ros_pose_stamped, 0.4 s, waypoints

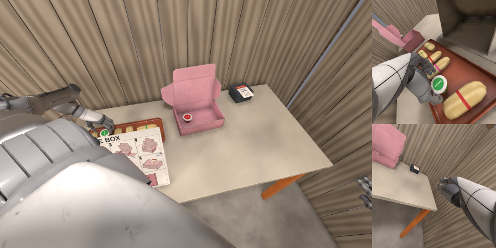R 498 -298 1041, 30 17 -94, 82 47 34, 36, tips 30 105 101, 29 152 109, 5 162 115, -19 157 105. L 232 747 839, 0 -1 -100, -66 75 -1, 69, tips 12 -8 134, 25 -94 136, 7 -93 136, -11 -95 131. Base. Head 39 52. Camera 111 50 1582, 48 39 -79, 63 -78 0
right_pose: {position: {x: 0.4975, y: -0.2976, z: 1.0410}, orientation: {x: 0.494, y: 0.852, z: 0.150, w: 0.087}}
right_gripper: {position: 0.0357}
right_thumb: {thumb_x: 0.0305, thumb_y: 0.1049, thumb_z: 0.1008}
right_index: {index_x: 0.0287, index_y: 0.1516, index_z: 0.1089}
right_middle: {middle_x: 0.0046, middle_y: 0.1620, middle_z: 0.1149}
right_ring: {ring_x: -0.0191, ring_y: 0.1567, ring_z: 0.1050}
left_pose: {position: {x: 0.2317, y: 0.7472, z: 0.8392}, orientation: {x: 0.354, y: -0.935, z: 0.005, w: 0.001}}
left_gripper: {position: 0.0689}
left_thumb: {thumb_x: 0.0116, thumb_y: -0.0085, thumb_z: 0.1344}
left_index: {index_x: 0.0248, index_y: -0.0938, index_z: 0.1356}
left_middle: {middle_x: 0.0069, middle_y: -0.0933, middle_z: 0.1356}
left_ring: {ring_x: -0.0112, ring_y: -0.0945, ring_z: 0.1310}
base: {forward: 0.0000, left: 0.0000, turn_left: 0.000}
head: {pan: 0.684, tilt: 0.904}

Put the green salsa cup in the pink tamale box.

right_pose: {position: {x: 0.4968, y: -0.2982, z: 1.0410}, orientation: {x: 0.494, y: 0.852, z: 0.151, w: 0.087}}
right_gripper: {position: 0.0361}
right_thumb: {thumb_x: 0.0302, thumb_y: 0.1046, thumb_z: 0.1003}
right_index: {index_x: 0.0291, index_y: 0.1547, index_z: 0.1048}
right_middle: {middle_x: 0.0046, middle_y: 0.1655, middle_z: 0.1103}
right_ring: {ring_x: -0.0187, ring_y: 0.1564, ring_z: 0.1058}
left_pose: {position: {x: 0.2332, y: 0.7468, z: 0.8152}, orientation: {x: 0.354, y: -0.935, z: 0.001, w: 0.001}}
left_gripper: {position: 0.0691}
left_thumb: {thumb_x: 0.0120, thumb_y: -0.0089, thumb_z: 0.1344}
left_index: {index_x: 0.0248, index_y: -0.0940, index_z: 0.1356}
left_middle: {middle_x: 0.0069, middle_y: -0.0929, middle_z: 0.1356}
left_ring: {ring_x: -0.0112, ring_y: -0.0943, ring_z: 0.1310}
base: {forward: 0.0001, left: 0.0001, turn_left: -0.001}
